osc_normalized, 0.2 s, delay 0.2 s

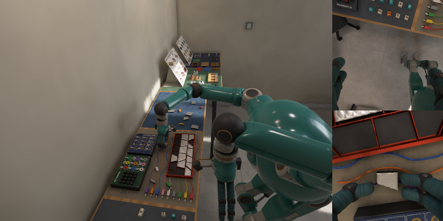R 587 -132 17, 0 1 -100, 26 96 1, 36, tips 0 -27 129, 12 26 131, -12 26 131. L 368 378 266, 0 0 -100, 0 -100 0, 126, tips 0 75 145, 12 -74 147, -12 -74 147. Base. Camera 468 758 786, 9 -85 -52, -100 -5 -8

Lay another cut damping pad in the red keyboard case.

[-0.001, -0.002, -0.005, 0.000, 0.000, 0.000, 0.43, 0.000, 0.000, 0.000, 0.000, 0.000, 0.000, 0.000, 0.000, 0.000, 0.000, 0.000, 0.000, 0.000, 0.000, 0.000, -1.00, 0.000, 0.000, 0.000, 0.000, 0.000, 0.000, 0.000, 0.000, 0.000, 0.000, 0.000, 0.000]
